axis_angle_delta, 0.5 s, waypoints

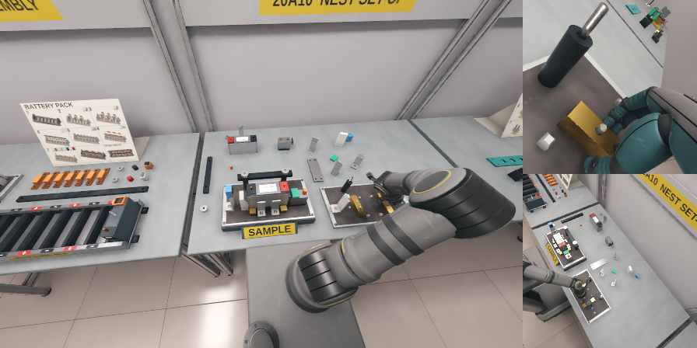R 307 -399 36, 1 -1 -100, 2 -100 1, 37, tips 12 15 104, 18 65 105, 4 64 106. Base. Head -6 53. Camera 13 150 691, 60 -6 -80, -10 -100 0

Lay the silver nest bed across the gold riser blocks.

position: 0.0 -0.1 0.1; gripper: 3.8; thumb: 0.0 -0.1 0.0; index: 0.0 -0.1 0.0; middle: 0.0 -0.1 0.0
